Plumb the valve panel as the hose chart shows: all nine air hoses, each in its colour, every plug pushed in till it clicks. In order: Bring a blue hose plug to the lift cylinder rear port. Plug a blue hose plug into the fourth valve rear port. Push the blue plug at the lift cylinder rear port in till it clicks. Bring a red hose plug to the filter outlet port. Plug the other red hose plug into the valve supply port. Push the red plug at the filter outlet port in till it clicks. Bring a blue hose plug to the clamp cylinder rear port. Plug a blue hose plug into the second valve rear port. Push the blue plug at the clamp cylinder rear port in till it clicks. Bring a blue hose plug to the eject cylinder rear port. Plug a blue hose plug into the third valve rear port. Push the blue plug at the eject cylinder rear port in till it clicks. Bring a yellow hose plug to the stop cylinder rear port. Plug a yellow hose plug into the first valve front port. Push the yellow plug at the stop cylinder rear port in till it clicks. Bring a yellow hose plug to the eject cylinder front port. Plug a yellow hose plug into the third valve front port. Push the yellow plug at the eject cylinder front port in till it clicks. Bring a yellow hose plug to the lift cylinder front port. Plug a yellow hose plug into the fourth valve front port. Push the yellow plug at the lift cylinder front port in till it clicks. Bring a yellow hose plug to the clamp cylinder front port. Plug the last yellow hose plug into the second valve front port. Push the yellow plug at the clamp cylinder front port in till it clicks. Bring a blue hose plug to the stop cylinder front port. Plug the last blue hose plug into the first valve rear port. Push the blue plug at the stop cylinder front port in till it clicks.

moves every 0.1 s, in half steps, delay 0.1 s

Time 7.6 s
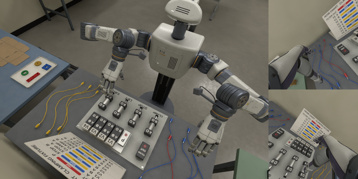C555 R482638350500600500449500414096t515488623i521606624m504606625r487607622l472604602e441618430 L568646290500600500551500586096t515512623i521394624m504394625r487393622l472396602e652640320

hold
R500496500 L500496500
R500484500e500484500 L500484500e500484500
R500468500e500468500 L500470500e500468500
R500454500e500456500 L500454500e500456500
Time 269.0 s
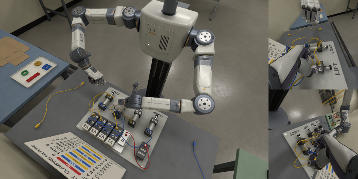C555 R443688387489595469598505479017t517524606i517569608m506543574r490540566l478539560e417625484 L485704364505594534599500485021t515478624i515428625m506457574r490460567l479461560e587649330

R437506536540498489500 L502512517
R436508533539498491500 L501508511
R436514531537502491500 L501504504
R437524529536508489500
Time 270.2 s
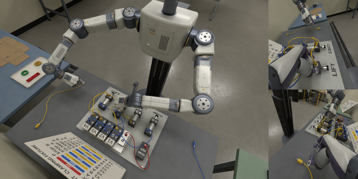C555 R407707408520592534589498454017t517524606i517569608m506543574r490540566l478539560e417634461 L486706367505594534599500485021t515478624i515428625m506457574r490460567l479461560e587651331

R464532513517514496500
R477522509511510497500
R488512505
R495504503502502500500
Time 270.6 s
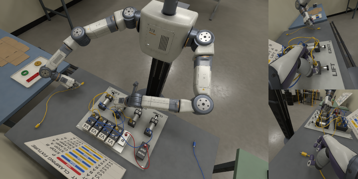C555 R401713410527587541584500446017t517524606i517569608m506543574r490540566l478539560e420640450 L486706367505594534599500485021t515478624i515428625m506457574r490460567l479461560e587651331

hold
hold
R503504503 L500502500t500496500i500505500
R506510508
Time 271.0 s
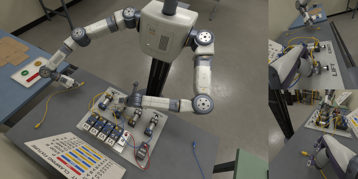C555 R400713411527587542583500445017t517524606i517569608m506543574r490540566l478539560e420641449 L486706367505594534599500485021t515478624i515428625m506457574r490460567l479461560e587651331

R512520518500498500500 Li500505500
R514528524 Lt500497501i500505500
R518534527 Lt500497501i500505500
R516534525500498500500 Lt500496500i500505500
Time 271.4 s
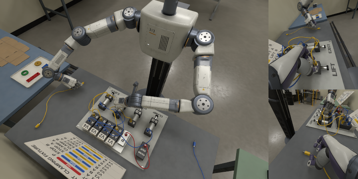C555 R403718414527587542584500446017t517524606i517569608m506543574r490540566l478539560e420642453 L486707367505594534599500485013t515474625i516435626m506457574r490460567l479461560e587651331

R513534520 Lt500494500i500506500
R509532515 Lt500494500i501506500
R504530507 Lt500495500i501506500
R501526502 Li500503500
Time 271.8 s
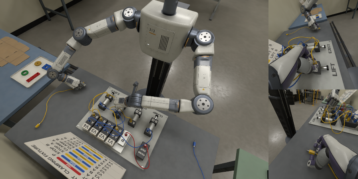C555 R405724418527587542585500447017t517524606i517569608m506543574r490540566l478539560e420644456 L486707367505594534599500485004t515468625i516441626m506457574r490460567l478461560e587651331

R500518498 Lt501487496i502513495m500500499r500500498l500500499
R500512498 L500502500t502475490i504525489m500500497r500500497l501500497
L502508500t503467485i506532483r500500497
L502512500m500500497r500500497l501499497
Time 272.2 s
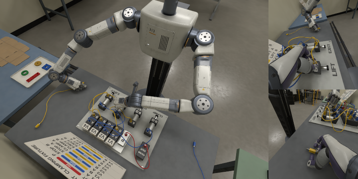C555 R406728418527587542584500446017t518524606i517569608m506543574r490540566l478539560e421647454 L486707367505594534599500485001t515466624i517443626m506457572r490460564l479461558e587651331

Rt499501500 L504518499m500500497r500500497
L505524497m500500497r500500497l500500498
L505528497m500500497r500500497l500500498
L505532497
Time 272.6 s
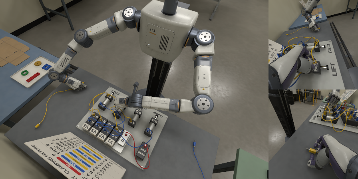C555 R406728418526587542584500446017t517525606i517569608m506543574r490540566l478539560e421647454 L486708367504594534599501485000t516465624i517443626m506456569r490460561l479460555e587652331

Lm500500497r500499497l500499498
Rt500500501
L504518499m500500497l500499498
L502512500r500499499
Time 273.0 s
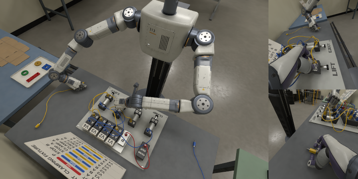C555 R406728418526587542584500446017t517525606i517569608m506543574r490540566l478539560e421647454 L486709367504594534599501485000t516465624i517443626m506456566r490459558l478459553e587652332

Ri499500500
L502512500m500499498r500499499
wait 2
Rt500505500i500495500 L502508500t503473488i505528486m500500501r499499500
R498504500 L502504500t501488495i501512494m500501505r500501502l500500502
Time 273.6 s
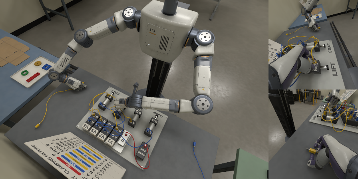C555 R406728418526587542585500447016t517525607i517569608m506543574r490540566l478539560e421647454 L486708367505594534599501485001t515465624i517443626m506455563r490458557l478459551e587652332

Ri501495500 Lt500506500i499493499m500501510r500501506l501503505
Ri501495500 L500504498t500513501i499486500m500500506r500501505l500502504
L500500494t500514501i499485500m500500503
Rt499502500i500495500 L498494491t500509500i499490500m500500502r500500502l500500502
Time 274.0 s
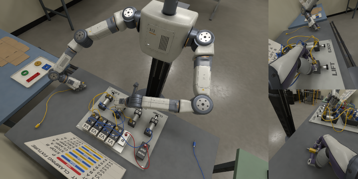C555 R405728418526587542584500446009t518530606i518563608m506543574r490540566l478539560e421647454 L486709367505594534599500484009t515470624i515436625m506456571r490459561l478461556e587652332

Rt499503500i500495500 L497486487t500503500i500498500m500500503r500500502
Rt499503500i500495500 L496478483r500500502l501500502
Rt500504498i501496498 L495464478t500499500r500500502l501500502
Rt501514493i503487492m500500498r500501498l501500498 L495452478i500501500m500500501r500500502
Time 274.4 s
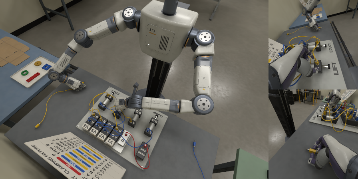C555 R405728418526587542584500446005t518531607i518558608m506543574r490540566l478539560e421647454 L486706365505594534599500485022t515479624i515427625m506456573r490459564l478461558e587651331

R500498500t503523487i505480486m500500497r500500497 L497444481l500500501
R500492500t503524486i505478485m500500497r500500497l501500497 L497446487e501468488
R500482500t502523487i504480487m500500497r500500497 L498456491
R500470498498500500500t502518490i504484490m500500497r500500497l501500497 L499470496
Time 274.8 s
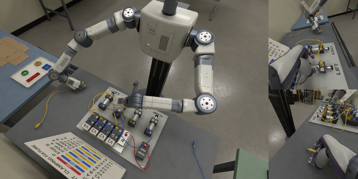C555 R405727418526587542585500447002t518533606i519557607m507543571r490540563l479539558e421647454 L485696361505594534599500485021t515478624i515428625m506456574r490459566l479461559e587646329

R503454495491496502500t501514492i502487492m500500497r500500497 L500486498500498500500
R504438493487494503500t501511494i502489494m500500497r500500497l500500498e482452547 L500494498
R507422489478492505500m500500497r500501497l500500498e479444557 L499496498500498500500
R508410484472490505500t502514492i501487492m500500497l500500498 L499496498500496500500
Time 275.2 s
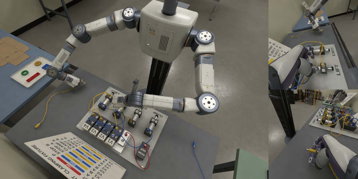C555 R406719417524589539586499449002t517533607i520557608m507543567r490540560l479539554e418640461 L485692360505594534599500485021t515478624i515428625m506456574r490459566l478461559e588643328

R511402482468488504500t502512493i503488492m500500497r500501498l500501498 L499496496500494500500
R509398480466486506500t502515492i503486491m500501498 L499494496500494500500
R509398480466486506500t502517490i504484489r500501499l500501499 L498492493500494500500
R509396480464486505500t502519488i504482487m500501499l500501499 L496490493500492500500
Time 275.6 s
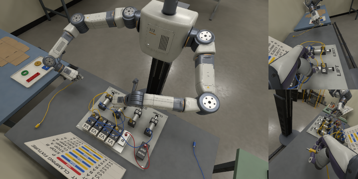C555 R407700413518596520590492457002t518534606i518557608m507544563r490541557l479540552e416630474 L485691359504594534599500489021t515478624i515428625m506456574r490459566l478461559e588643328

R509396480464486505500t503521486i505480485r499501499l500501499 L496490491500490500500
R509398480465486508500t502519489i504482487r499501499l500501499 L496490491500490500500
R511400480465486508500t502521487i505480485e504472532 L496488491500488500500
R509400480466486506500t501518489i504482487r500501500e504472526 L496488491500488500500
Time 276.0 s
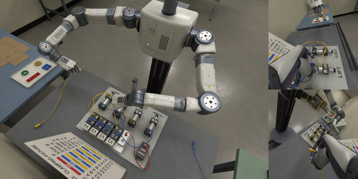C555 R409678408512599497594488469002t518534606i518557608m507545563r490542556l478541551e417624483 L484689358502594534600500495021t515478624i515428625m506456574r490459566l478461559e589641327

R509400480464486505500t502521487i505480485 L497486489500488500500
R509400480464486505500t502523485i505478483 L495486488500486500500
R509404480466486506500 L495484488500486500500
R509410480467486506500 L495484488498486500500
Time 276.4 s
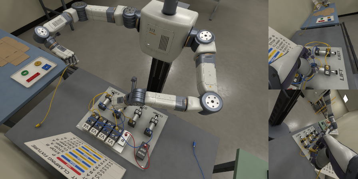C555 R411658403509596473597486482002t518534606i518557608m507545563r490543556l478542551e418619488 L483686355499594534600500504021t515478624i515428625m506456574r490459566l478461559e589640327

R511422482470488505500t502521486i505479484 L495484486500486500500
R512436485472490505500t502517490i504482488m500501499r500501499 L495486486500486500500
R516448486474490504500t501513493i503486491m500501498r500501498l500501499 L495486488500486500500
R518458488478492505500t500510495i502489493m500501499r500501499 L495484488500486500500
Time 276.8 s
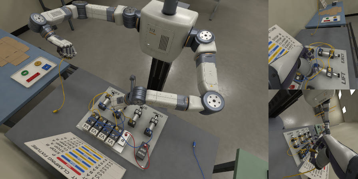C555 R413641398508588453599488493002t518534606i518557608m507545562r490543556l478542551e418617489 L482683353495594534599500514021t515478624i515428625m506456574r490459566l478461559e590638326

R516462487481492503500 L495484488500486500500
R516464487481492503500m500499501r500500501l501499501 L497484489500486500500
R516464486479492503500 L497486489500486500500
R518464486478492505500 L495486488500486500500e501484496
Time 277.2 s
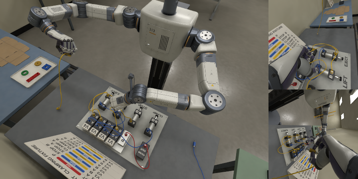C555 R417632395508580441600490501003t518534607i518557608m507546561r490544555l478542550e418617490 L481679350492594533597500524021t515478624i515428625m506456574r490459566l478461559e590636326

R518462488478492505500 L495484488500486500500
R518462488481492503500 L495482488500486500500
R522460485481492503500 L497484489500486500500
R528456480481492503500 L496486491500488500500
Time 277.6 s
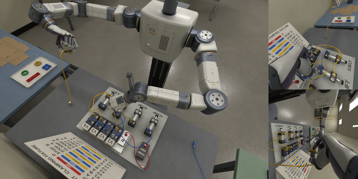C555 R420624392510571431600494508002t518534607i518557608m507545562r490544556l478542551e418616491 L480676348489594532594500534021t515478624i515428625m506456574r490459566l478461559e590633325

R537452476483494504500e497490489 L497486489500488500500
R542446473487494503500e496486483 L496486491500488500500e496492499
R551442472489494501500 L496488491500490500500
R553438470489496501500 L498492493500492500500
